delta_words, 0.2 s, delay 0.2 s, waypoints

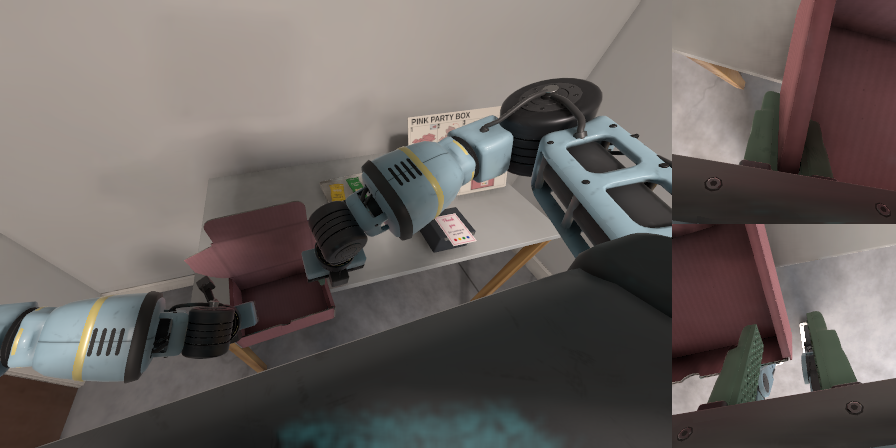R -10 482 267, -6 98 19, 96 0 29, 35. L -239 597 226, -15 88 46, 95 -1 32, 9. Base. Head -17 49. Camera 1416, 0 75 66, 100 0 0

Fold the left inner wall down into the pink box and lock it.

R down 2 tipaway 0 L right 1 down 1 away 1 tipaway 0 close 9 B507499500 E501500
